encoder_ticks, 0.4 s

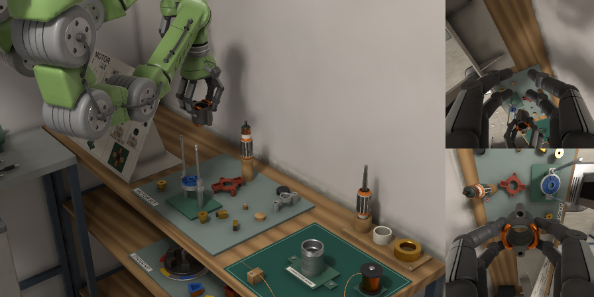R joints -25 10 56 52 112 157 -43, 526 13 238, 1 1 -100, -100 -1 -1, 38, tips 20 -26 146, 18 28 146, -18 26 146, -18 -24 146. L joints 3 25 76 14 117 152 -91, 606 225 338, 0 0 -100, 91 -42 0, 21, tips 18 19 147, 18 -18 146, -18 -18 147, -18 18 147. Torso joints 800. Base. Camera -329 -1300 927, 51 73 -46, 81 -59 -5
1760,2161,2681,2639,3322,3839,1555,38,20,-26,146,18,28,146,-18,26,146,-18,-24,146,2082,2330,2911,2203,3378,3772,1011,21,18,19,147,18,-18,146,-18,-18,147,-18,18,147,800,0,0,2048

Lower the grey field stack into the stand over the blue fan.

1794,1809,3079,2606,3238,3929,1437,23,19,2,134,19,-11,129,-17,-13,128,-17,14,128,2082,2330,2909,2205,3379,3770,1012,21,18,19,147,18,-19,147,-18,-19,146,-18,19,147,800,0,0,2048
